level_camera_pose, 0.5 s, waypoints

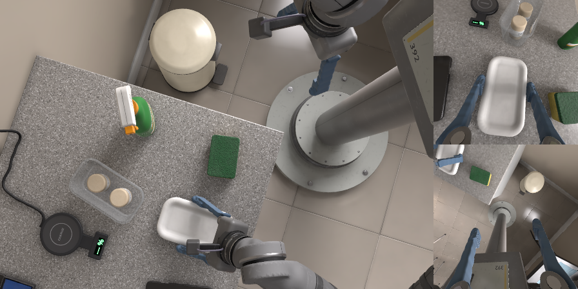R 145 697 219, 0 100 0, -38 0 93, 124. L -55 966 -98, -55 82 18, 30 -1 95, 98. Camera 1903, 0 100 9, 100 0 0
R536674305500600500462500593124 L486741225445582518530499595098

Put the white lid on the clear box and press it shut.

L484726228445582517531500595092
